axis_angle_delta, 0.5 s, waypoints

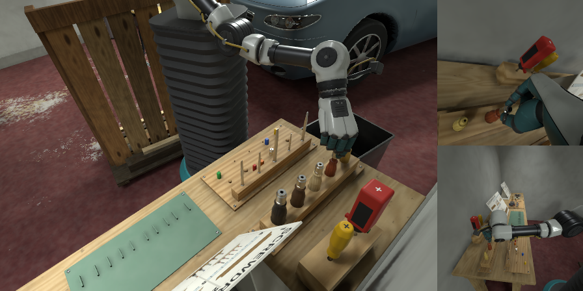R 641 -401 132, 3 2 -100, 54 -84 0, 4, tips 15 32 125, 16 59 126, 7 45 65, -10 42 58, -22 40 53. Base. Camera 654 -923 598, -43 60 -68, 85 51 -9

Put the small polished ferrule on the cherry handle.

position: -0.1 0.0 0.0; rotation: 0.56 -0.14 -0.82 0.6; gripper: 0.1; thumb: 0.0 0.8 -0.2; index: 0.1 -0.8 -0.2; middle: 0.0 0.0 0.0; ring: 0.0 0.0 0.0; little: 0.1 0.0 0.0
base: 0.0 0.0 0.0
